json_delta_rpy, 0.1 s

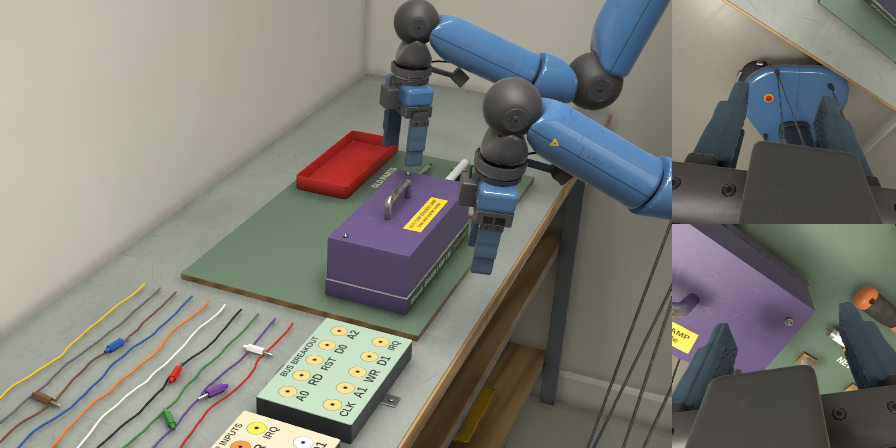R 515 -241 171, 6 1 -100, 28 -96 0, 84. L 464 171 189, 7 -12 -99, -14 -99 10, 55. Base. Camera 788 1435 873, -9 -89 -45, -100 8 2

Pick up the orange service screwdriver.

{"right": {"position": {"x": -5.6, "y": -20.4, "z": -8.7}, "rotation": {"roll": -0.2, "pitch": 0.4, "yaw": 4.6}, "grip": 0.53}, "left": {"position": {"x": 4.4, "y": -21.8, "z": 8.0}, "rotation": {"roll": -2.3, "pitch": -0.1, "yaw": -2.2}}}
